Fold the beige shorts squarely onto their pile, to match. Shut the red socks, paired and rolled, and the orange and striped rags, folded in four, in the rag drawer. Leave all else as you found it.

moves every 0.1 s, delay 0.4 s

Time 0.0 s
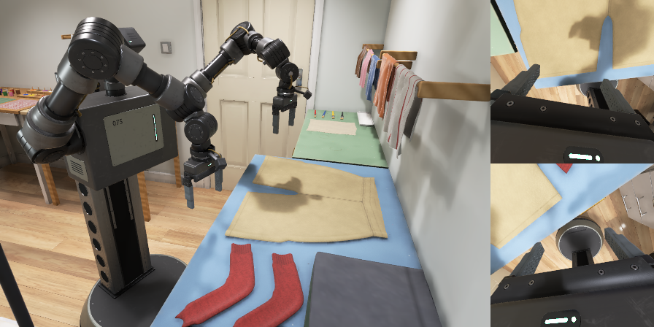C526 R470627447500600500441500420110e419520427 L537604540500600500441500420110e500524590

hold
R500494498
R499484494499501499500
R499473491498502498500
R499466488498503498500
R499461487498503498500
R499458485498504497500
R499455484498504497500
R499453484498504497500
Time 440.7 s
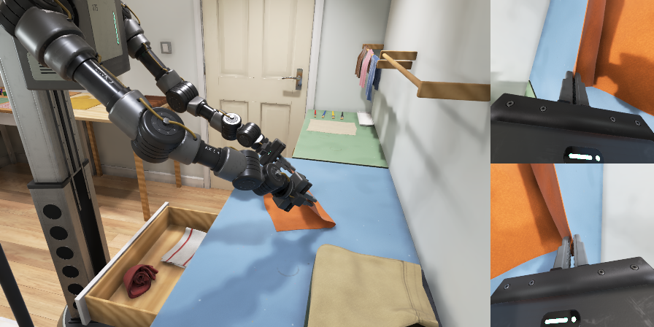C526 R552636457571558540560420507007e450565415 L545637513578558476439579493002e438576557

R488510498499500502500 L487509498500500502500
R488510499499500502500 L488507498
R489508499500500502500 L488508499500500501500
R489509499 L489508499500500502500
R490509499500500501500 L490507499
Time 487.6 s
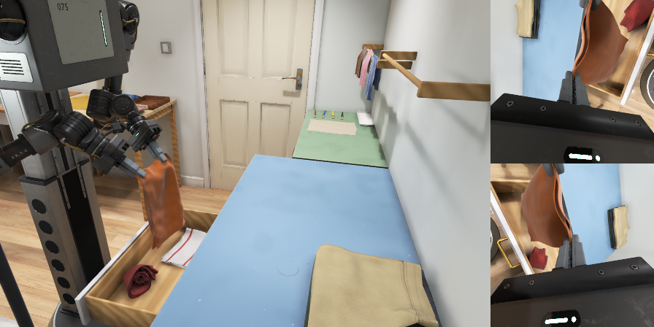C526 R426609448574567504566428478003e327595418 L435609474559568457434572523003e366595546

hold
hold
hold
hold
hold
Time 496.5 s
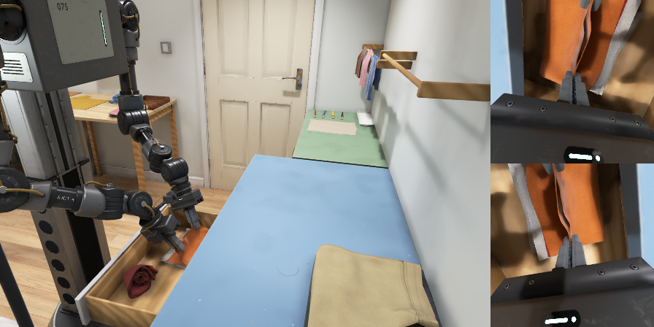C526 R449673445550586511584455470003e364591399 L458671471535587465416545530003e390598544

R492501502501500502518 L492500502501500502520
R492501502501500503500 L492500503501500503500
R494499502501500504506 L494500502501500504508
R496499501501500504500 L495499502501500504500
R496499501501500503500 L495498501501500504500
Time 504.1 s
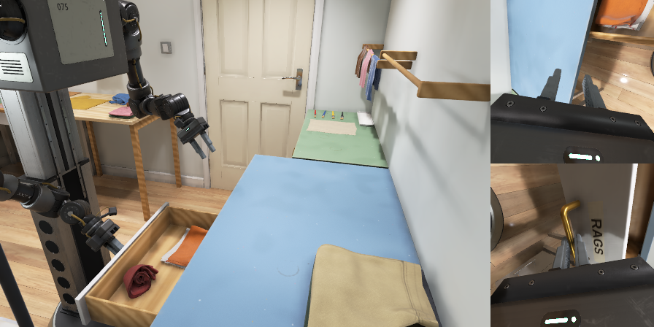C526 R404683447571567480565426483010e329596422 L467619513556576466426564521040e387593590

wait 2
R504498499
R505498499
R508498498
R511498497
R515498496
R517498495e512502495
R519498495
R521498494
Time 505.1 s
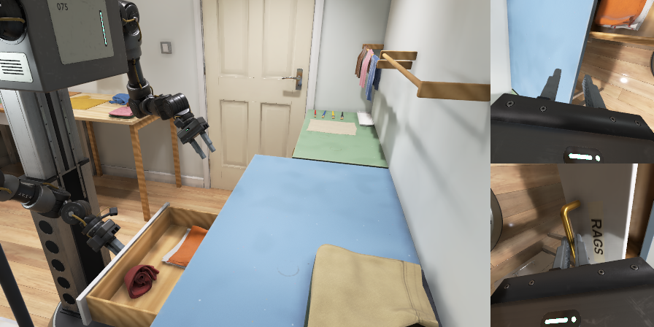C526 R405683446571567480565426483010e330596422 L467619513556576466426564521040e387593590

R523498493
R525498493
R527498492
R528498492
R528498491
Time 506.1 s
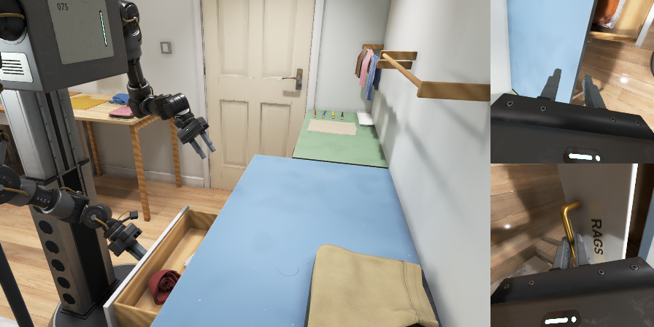C526 R425683441571567480565426483010e342597419 L467619513556576466426564521040e387593590

R530498491
R529498491
R528498491
R528498491
R526498491
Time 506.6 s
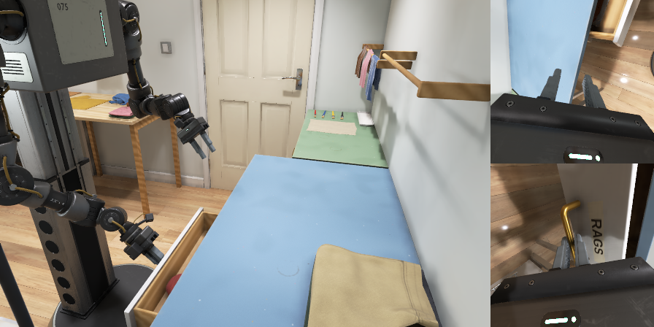C526 R439683437571567480565426483010e351597418 L467619513556576466426564521040e387593590

R525498491
R523498492
R522498492
R519498493
R517498493
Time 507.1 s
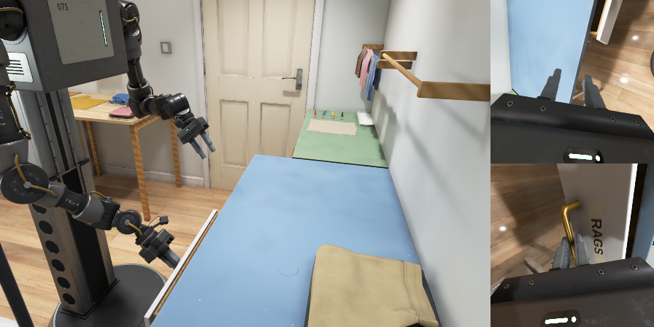C526 R451683434571567480565426483010e360597419 L467619513556576466426564521040e387593590

R515498494
R513498495
R509498496
R506498496
R504498497
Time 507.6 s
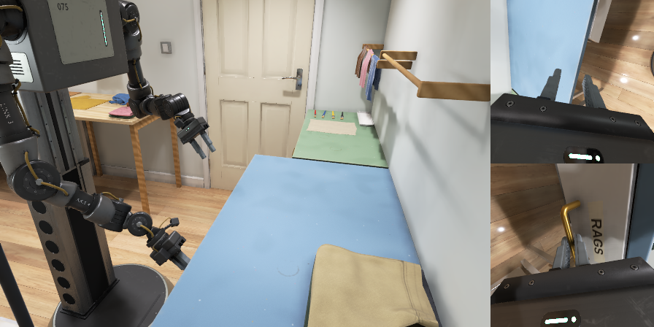C526 R460683431571567480565426483010e368596420 L467619513556576466426564521040e387593590

hold
hold
hold
hold
hold
R505498497
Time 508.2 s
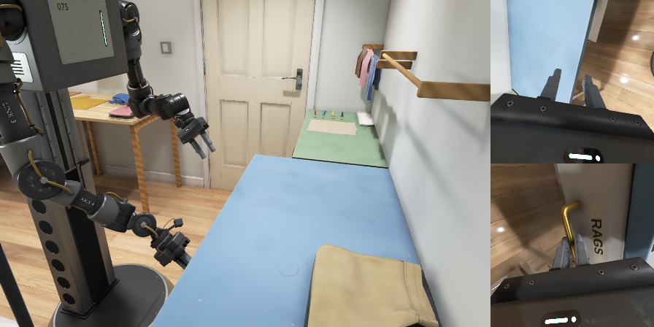C526 R463683431571567480565426483010e371596421 L467619513556576466426564521040e387593590

R506498496
R508498496
R509498496
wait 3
R506498497
R503499499500501499506
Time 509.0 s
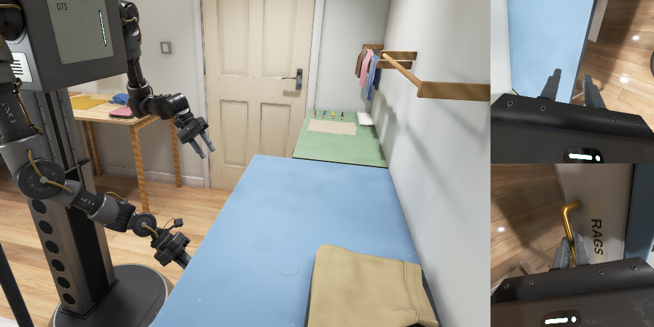C526 R463683431571568480565426483010e371596421 L466619513556575466426564521040e387593590

R502499500
R501500500500501499513
hold
R498499501
R496496502
R493494502e493500491
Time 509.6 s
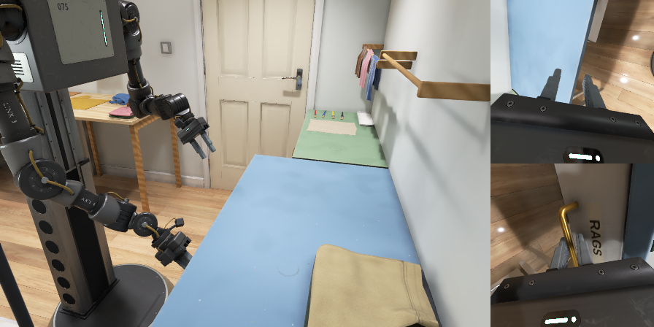C526 R464682431571567480565426482023e371596421 L467619513556576466426564521040e387593590

R490492502
R488490503
R486488504
R485486504500500500506
R484483504
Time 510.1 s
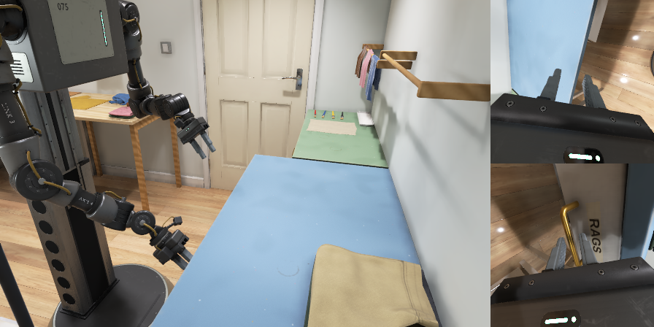C526 R461680431571567479564426482025e369596418 L467619513556576466426564521040e387593590

R482482505500500501516
R480479504500500501500
R478477505500500502509
R477475503
R478474504501500501507
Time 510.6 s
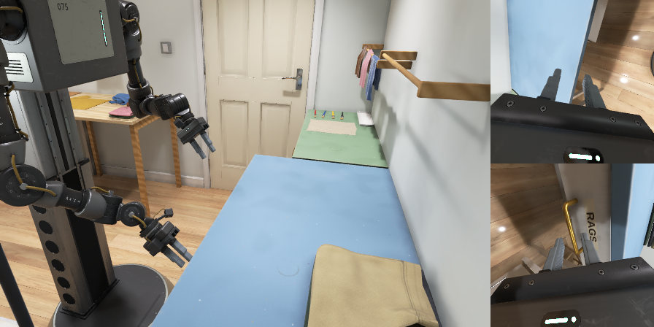C526 R453673433571567479565426482041e360596413 L467619513556576466426564521040e387593590

R479473502501500501500
R481471500500500502507
R482469498
R482468497500500501506
R482467496501500501500
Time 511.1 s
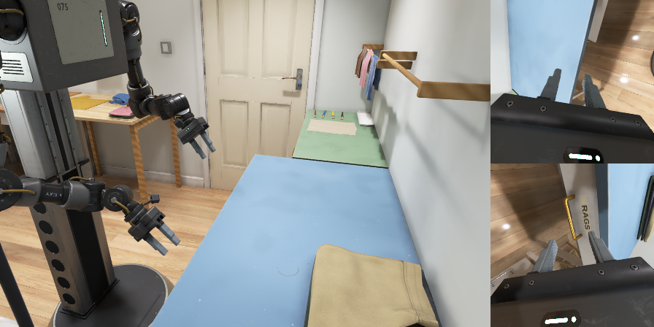C526 R442661435569570480567428481057e350595406 L467619513556576466426564521040e387593590

R484467495501500501500
R490478495500500501500
hold
hold
R501500500
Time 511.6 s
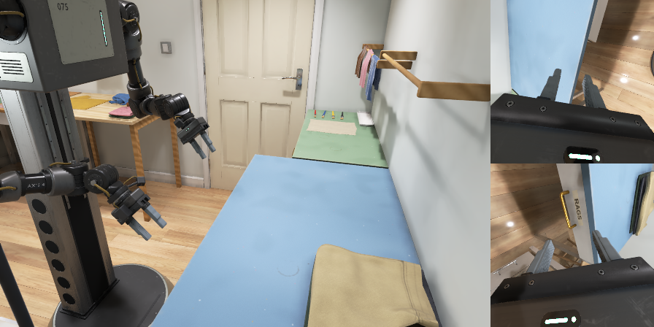C526 R433645434567572482569430481070e342592401 L467619513556576466426564521040e387593590

hold
hold
hold
hold
hold
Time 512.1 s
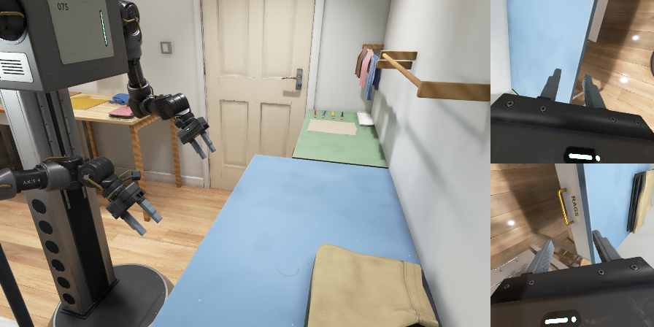C526 R432642433567572481569431481070e342592400 L467619513556576466426564521040e387593590

hold
hold
hold
hold
hold
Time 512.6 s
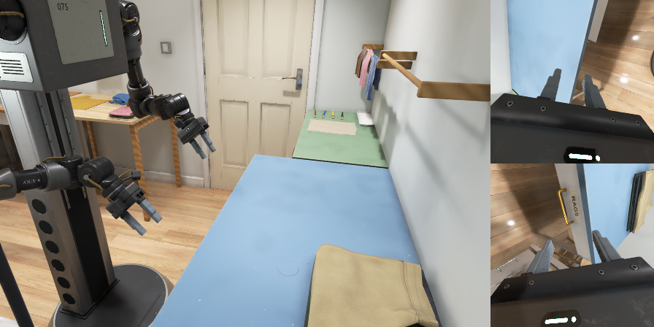C526 R432642433567572481569431481070e342592400 L467619513556576466426564521040e387593590

hold
hold
hold
hold
hold
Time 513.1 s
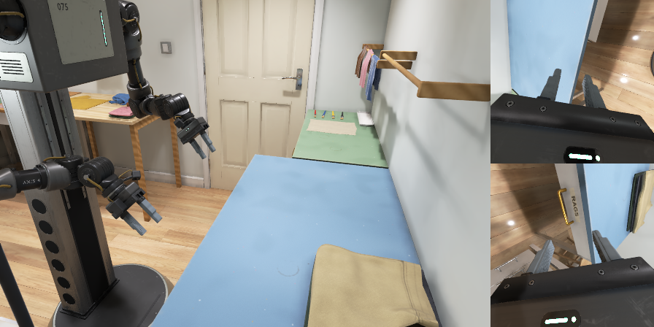C526 R432642433567572481569431481070e342592400 L467619513556576466426564521040e387593590

done
